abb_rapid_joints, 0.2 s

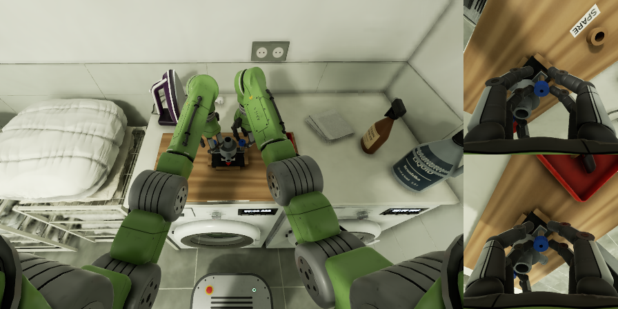R joints -15 25 57 22 133 130 -74, 613 -55 130, 0 0 -100, -74 -67 0, 20, tips 18 -18 146, 18 18 147, -18 21 147, -18 -20 147. L joints -13 13 71 22 48 -132 -76, 584 83 130, 0 0 -100, 74 67 0, 22, tips 18 18 147, 18 -20 146, -18 -19 147, -18 23 147. Torso joints 795. Base. Head 0 54. Camera 108 0 736, 58 0 -82, 0 -100 0
T_ROB_R: MoveAbsJ [-15.2,25.0,56.9,21.9,132.7,130.2,-74.4], vmax, fine, tool0;
T_ROB_R: g_MoveTo 20.3;
T_ROB_R: Set_thumb [18.4,-18.1,146.3];
T_ROB_R: Set_index [18.4,18.2,146.6];
T_ROB_R: Set_middle [-18.4,20.5,146.9];
T_ROB_R: Set_ring [-18.4,-20.4,147.2];
T_ROB_L: MoveAbsJ [-13.0,12.5,70.9,21.7,48.3,-132.3,-76.4], vmax, fine, tool0;
T_ROB_L: g_MoveTo 21.9;
T_ROB_L: Set_thumb [18.4,18.2,146.6];
T_ROB_L: Set_index [18.4,-19.7,146.3];
T_ROB_L: Set_middle [-18.4,-19.1,147.2];
T_ROB_L: Set_ring [-18.4,23.0,146.8];
Set_torso [795.0];
Set_base [0.0,0.0,0.0];
Set_head [-0.1,54.4];

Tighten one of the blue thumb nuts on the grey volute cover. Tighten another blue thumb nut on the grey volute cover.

T_ROB_R: MoveAbsJ [-15.0,22.8,55.3,28.2,129.6,134.8,-49.2], vmax, fine, tool0;
T_ROB_R: g_MoveTo 7.5;
T_ROB_R: Set_thumb [18.3,-12.1,143.3];
T_ROB_R: Set_index [18.4,8.2,142.6];
T_ROB_R: Set_middle [-18.4,8.5,141.9];
T_ROB_R: Set_ring [-18.4,-7.4,142.2];
T_ROB_L: MoveAbsJ [-12.3,15.4,64.9,26.3,50.2,-134.9,-103.8], vmax, fine, tool0;
T_ROB_L: g_MoveTo 12.0;
T_ROB_L: Set_thumb [18.4,13.2,144.6];
T_ROB_L: Set_index [18.4,-11.7,143.3];
T_ROB_L: Set_middle [-18.4,-9.1,143.2];
T_ROB_L: Set_ring [-18.4,11.0,143.8];
Set_base [-0.2,0.1,0.0];
